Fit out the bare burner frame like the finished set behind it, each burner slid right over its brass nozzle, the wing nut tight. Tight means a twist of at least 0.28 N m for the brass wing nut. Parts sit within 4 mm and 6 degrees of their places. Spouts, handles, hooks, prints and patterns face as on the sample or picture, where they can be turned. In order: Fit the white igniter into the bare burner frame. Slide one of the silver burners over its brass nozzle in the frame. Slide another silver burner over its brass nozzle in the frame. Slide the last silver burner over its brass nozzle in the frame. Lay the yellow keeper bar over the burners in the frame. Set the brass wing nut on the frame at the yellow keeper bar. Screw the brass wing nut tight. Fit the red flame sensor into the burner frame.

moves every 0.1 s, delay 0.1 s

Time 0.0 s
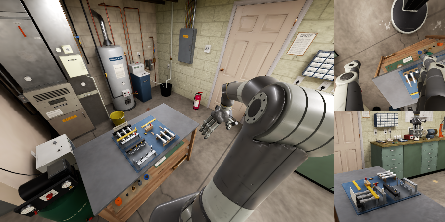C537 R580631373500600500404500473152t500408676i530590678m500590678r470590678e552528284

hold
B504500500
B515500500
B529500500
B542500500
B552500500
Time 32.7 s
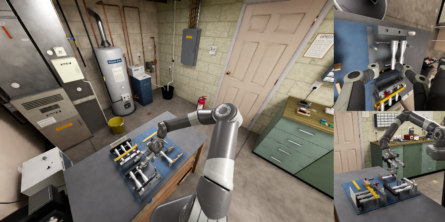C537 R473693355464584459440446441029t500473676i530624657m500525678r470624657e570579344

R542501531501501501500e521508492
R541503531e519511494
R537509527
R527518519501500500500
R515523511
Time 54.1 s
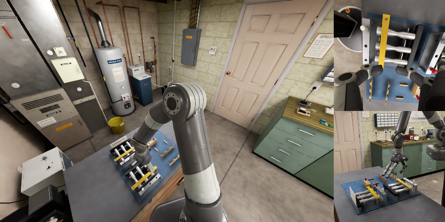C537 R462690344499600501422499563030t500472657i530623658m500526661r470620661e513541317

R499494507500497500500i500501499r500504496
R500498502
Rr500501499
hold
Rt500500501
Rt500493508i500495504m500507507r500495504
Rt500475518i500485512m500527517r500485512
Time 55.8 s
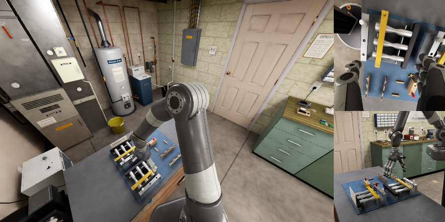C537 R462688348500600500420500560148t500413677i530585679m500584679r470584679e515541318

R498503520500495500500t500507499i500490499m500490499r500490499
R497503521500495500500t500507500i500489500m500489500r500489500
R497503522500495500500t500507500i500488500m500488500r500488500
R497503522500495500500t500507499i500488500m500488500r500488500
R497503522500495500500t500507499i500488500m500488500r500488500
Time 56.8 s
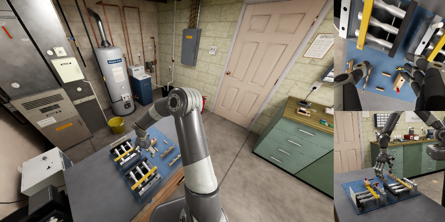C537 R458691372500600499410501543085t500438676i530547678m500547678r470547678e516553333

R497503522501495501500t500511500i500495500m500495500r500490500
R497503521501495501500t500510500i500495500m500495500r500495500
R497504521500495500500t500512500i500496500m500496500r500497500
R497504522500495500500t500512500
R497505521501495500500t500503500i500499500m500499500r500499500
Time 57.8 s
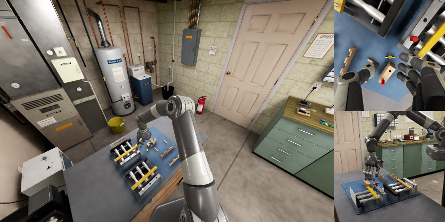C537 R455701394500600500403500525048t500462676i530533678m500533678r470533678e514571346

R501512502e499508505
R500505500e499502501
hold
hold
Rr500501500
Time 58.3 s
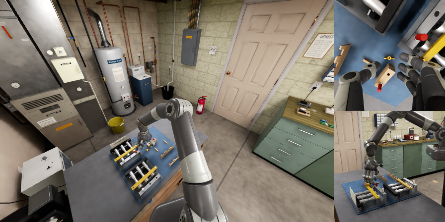C537 R455706395500600500403500522048t500464676i530534678m500534678r470534678e513573348

hold
R500505500
R500510500
R500517500
R500521500
R500520500
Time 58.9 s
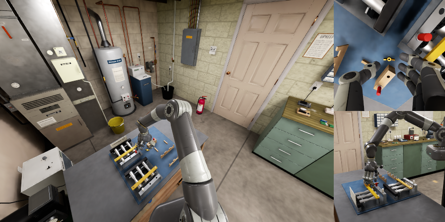C537 R455712395500600500403500523048t500463676i530534678m500534678r470535678e512577350

R500515500
R499512499
R500509500t500504500i500496500m500496500r500496500
R500506500t500505500i500495500
R500504500m500495500r500496500
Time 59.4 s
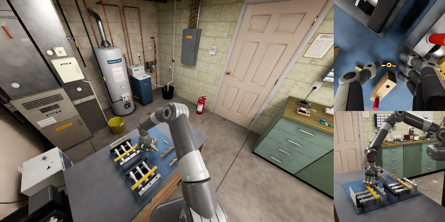C537 R455719395500600500403500523045t500465676i530533678m500533678r470533678e510581351

Rt500504500i500496500m500496500r500496500
Rt500501500i500499500m500499500r500499500
Rt500505499i500498500m500498500r500498500
Rt500509497i500496499m500496499r500497499
Rt500511497i500495499m500494499r500495499
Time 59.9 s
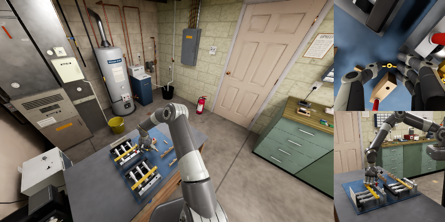C537 R454720395500600500403500523037t500469675i530528678m500530678r470529678e510581351

hold
R501499500t500508498i500496499m500490497r500496499
R501494500r500497500
R500488500t500505499i500499500m500491498r500499500
R500481500t500504500m500492499
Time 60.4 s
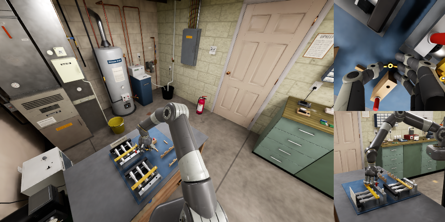C537 R454717395500600500403500523035t500473675i530523676m500531678r470524677e511580351

R500474500t500502500i500501501m500493499r500501500
R500464499t500502500i500502501m500494499r500502501
R502456495t500501500r500502501
R509459482499499500500t500501500i500502501m500495499r500502501
R516467469499498500500t500499500i500502500r500502500
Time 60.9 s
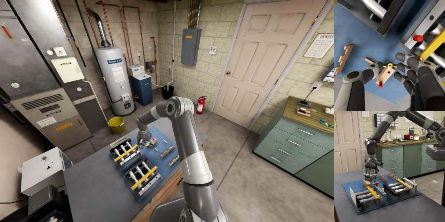C537 R455700393500600501403500522036t500472676i530524678m500531679r470526678e514569346

R520481459500498500500m500496499
R522493453500498500500e516473478
R523499451499498499500i500501500r500501500
R524500452499498499500t500503499i500499500m500495499r500499500
R523500452499498500500t500505499
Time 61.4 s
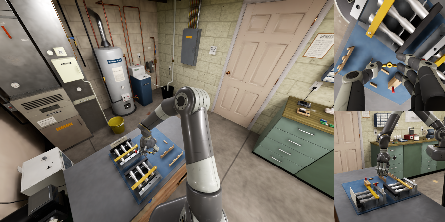C537 R469693367500600501402500518037t500470676i530526678m500530678r470527678e523549330

R523502453499498500500m500495499
R519507461499497500500t500505499
R514512471499497499500t500504499
R508512484499498499500t500502500m500496499
R502510494i500501500r500501500
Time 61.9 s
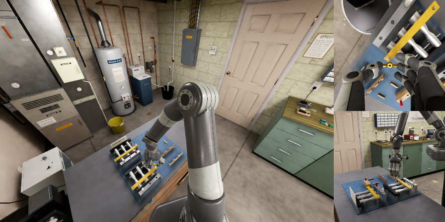C537 R478697348500600500401500513036t500471676i530525678m500530679r470526678e524543323

R501506499500499500500t500501500
Rm500497499
hold
hold
R501501501498500501500
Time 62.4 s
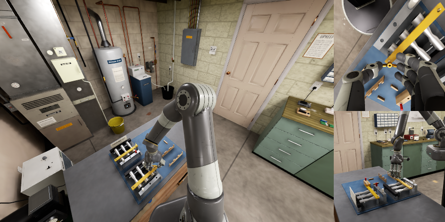C537 R478698348500600500401500513037t500470676i530526678m500530678r470527678e523544324

R502503502
R502505502499500501500
R501505500
R500504499
R500504500
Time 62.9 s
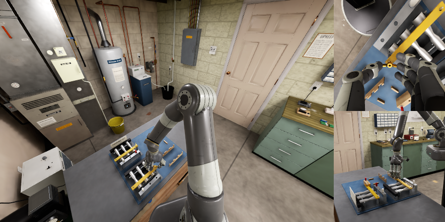C537 R479700348499600498401499513037t500470676i530526678m500530678r470527678e524546327

R500504500
R500504500
hold
hold
hold
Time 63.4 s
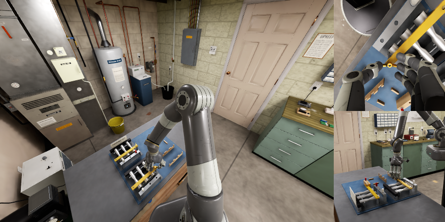C537 R479702348499600498401499513037t500470676i530526678m500530679r470527678e523547328

R500500500t500501500m500498500
Rt500499500m500499500
Rt500498500i500502500m500502500r500502500
R499500499t500497500i500503500m500503500r500503500
R495500492t500496500i500505500m500504500r500505500
R489499485501500499500t500495500i500506500m500504500
R482499486m500501499r500504500
R477500491501499499500
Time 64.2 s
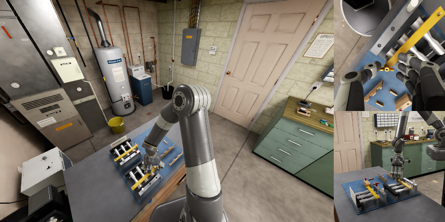C537 R475702344500600499401500513046t500465676i530532678m500535679r470532678e520546326

R476500497500496500500t500500499
R477500501500493500500
R482500508500491500500
R487500515500491500500
R496500519500491501500
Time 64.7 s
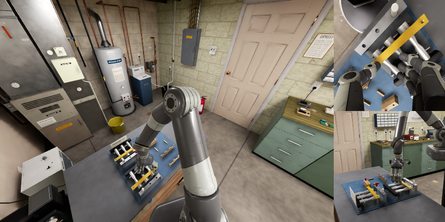C537 R464702345500600500400500501046t500464676i530533678m500534678r470534678e513549328

R504500519500491501500
R511500517500491500500e515505509
R515500513500491500500e516503507
R520500507500491500500t500498501e516498502
R523500498500491500500e515495497
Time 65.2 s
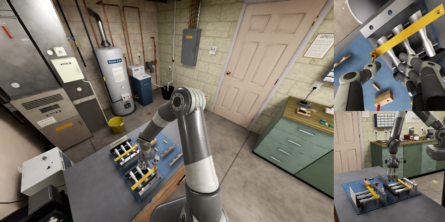C537 R468702353500600500401500484045t500465675i530533678m500534678r470534678e519552332

R521500489500491500500e511493493
R517500481500492500500e506491491
R509500476500492500500e500491491
R502500475500491500500t500498500e496493492
R495500477500491500500e492496494
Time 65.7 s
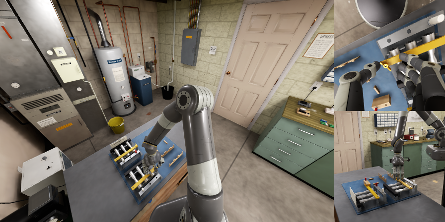C537 R476702345500600500405500468047t500463676i530533678m500534678r470534678e523548329

R489500479500492500500e489498496
R483500485500492500500t500501500
R479500492500491500500t500502500
R479500502500491500500t500503500
R483500510500491500500
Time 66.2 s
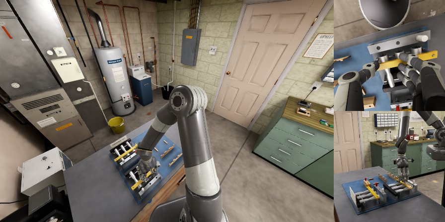C537 R468702337500600500412500452049t500461676i530533678m500534678r470534678e518547327

R490500517500491500500t500504499
R497500520500491500500
R504500520500491500500
R510500518500491500500
R518500513500491500500
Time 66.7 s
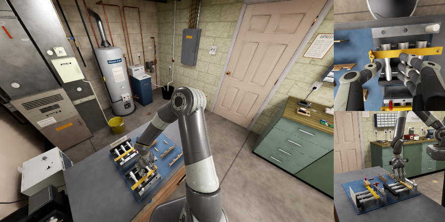C537 R467702347500600500423500436044t500466675i530533678m500534678r470534678e521552333

R522500507500492500500t500498501
R520500500500492500500
R514500495500492500500t500497501
R507500495500495500500t500497501
R502500498
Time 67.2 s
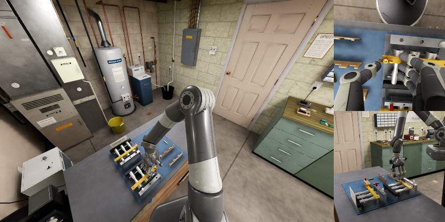C537 R475702348500600500433500426046t500465676i530533678m500534678r470534678e527551332

hold
Rt500498500
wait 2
R505500494500505500500
R510500487500510500500
R507500483500512500500
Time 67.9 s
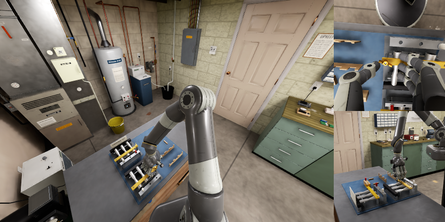C537 R477702345500600500427500431048t500463676i530533678m500534678r470534678e527549330

R500500482500512500500
R492500482500511500500t500501499
R486500485500511500500
R479500491500512500500t500503499
R476500499499512500500
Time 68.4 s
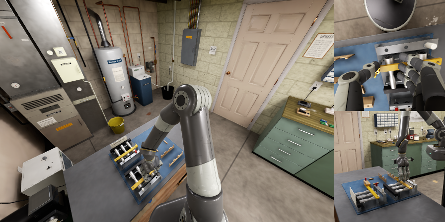C537 R473702338500600500415500447049t500461676i530533678m500534678r470534678e521547327

R477500509499511500500t500504500e492509509
R481500518500511500500e496510510
R488500523500511501500t500504500
R495500525500512501500
R504500524500512500500t500501500
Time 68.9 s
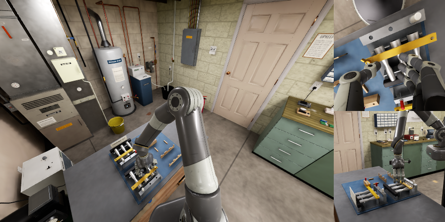C537 R464702346500600499405500470044t500466676i530533678m500534678r470534678e517551331

R511500522501511500500
R517500517501511500500t500498500
R520500511500511500500
R521500502500512500500t500497500
R520500493500512500500t500496501
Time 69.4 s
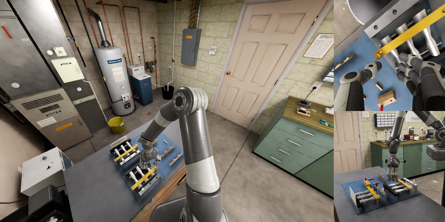C537 R471702354500600500401500490043t500467675i530533678m500534678r470534678e521551332

R514500486500511500500t500496501
R506500483500511500500t500496501
R498500482500512500500t500496501
R491500484500512500500
R485500488500511500500
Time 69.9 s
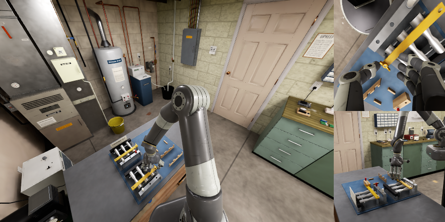C537 R474702346500600500401500514048t500462676i530533678m500534678r470534678e518547326

R481500494500511500500
R479500503500512500500t500501499
R480500510500512500500t500502499
R485500518500511500500t500503499
R492500524500511500500t500504499
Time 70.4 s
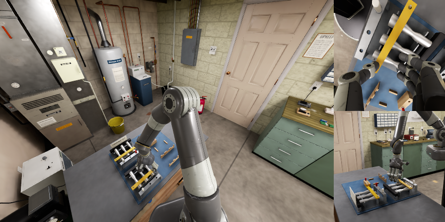C537 R464702348500600500407500536050t500461676i530533678m500534678r470534678e512549327

R501500526500512501500
R509500524500512501500t500504499
R512500517500511500500t500504500
R512500510500510500500
R507500504500506500500
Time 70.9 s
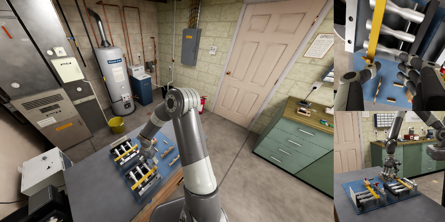C537 R467702359500600499417500556044t500466675i530533678m500534678r470534678e514551330

Rt500499500
Rt500498501
Rt500497501
Rt500497501
Rt500496501
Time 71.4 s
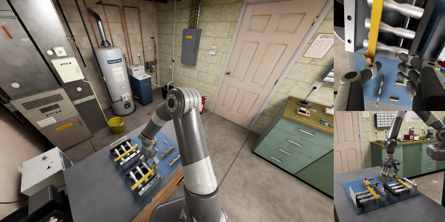C537 R468702359500600500418500557044t500467676i530533678m500534678r470534678e515551330

Rt500496501
hold
R501499499t500495500
R501493499
R503489497500499500500t500504500i500495500m500495500r500495500
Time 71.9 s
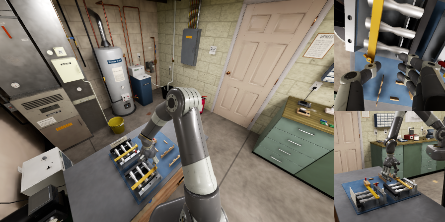C537 R468702359500600499418500557046t500465676i530533678m500534678r470534678e515551330

R508489491501493500500t500509500i500490500m500490500r500490500
R514492485500488500500t500504499i500499500m500499500r500499500e514490491
R518495481500485500500t500501500i500500501m500500501r500500501e516491492
R519499481500485500500t500505500i500496500m500496500r500496500
R514500485500488500500t500504500i500495500m500495500r500495500
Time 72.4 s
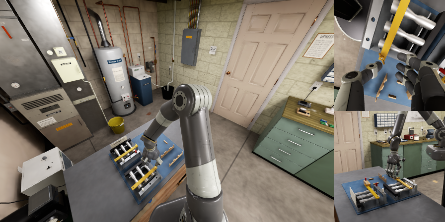C537 R476697351500600500408500538036t500469676i530528678m500529678r470529678e521545324

R509501489499485500500t500504500i500495500m500495500r500495500
R504500495499469500500t500507498i500496499m500496499r500496499
R502500499500453500500t500500501i500499500m500499500r500499500
R500500500500447500500t500505499i500497499m500497499r500497499
R500500500500447499500t500499501i500501501m500500501r500500501
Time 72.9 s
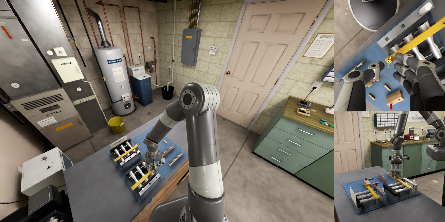C537 R479698348500600500402500483025t500475675i530523678m500523678r470523678e526545325

R500500501500447500500
R500500500500447500500r500501500
R500500500500448500500
R500500500500449500500
R500501500500450500500
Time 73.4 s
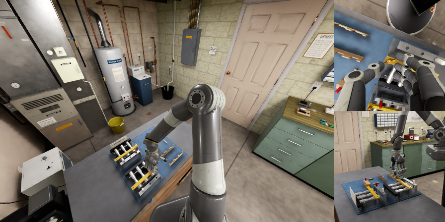C537 R478697348500600500471500404025t500475676i530524679m500523679r470523678e535549331

R500500500500450500500e514509508
R500500500500449500500
R500500500500449500500
R500500499500449500500e524518514
R500500500500451500500e537531520
